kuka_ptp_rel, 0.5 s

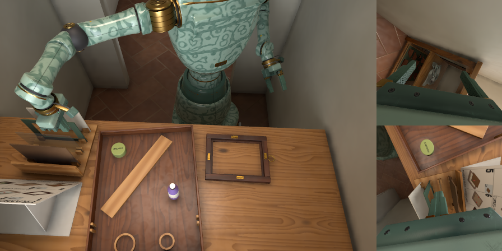R joints 112 96 -85 75 133 -133 -35, 332 -684 1014, 0 0 -100, 89 -46 0, 0. L joints -40 23 -10 125 -33 -30 -24, 295 265 704, 82 2 -57, 57 2 82, 110. Torso joints 269. Base. Camera 916 -476 1800, -47 19 -86, 39 92 -1

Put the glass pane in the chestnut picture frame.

R: PTP_REL {A1 -0.19, A2 -0.02, A3 -0.21, A4 -4.93, A5 -2.26, A6 1.63, A7 -6.08}
R: GRIP(22.8)
L: PTP_REL {A1 -0.01, A2 -0.04, A3 -0.04, A4 0.04, A5 -0.04, A6 -0.05, A7 -0.03}
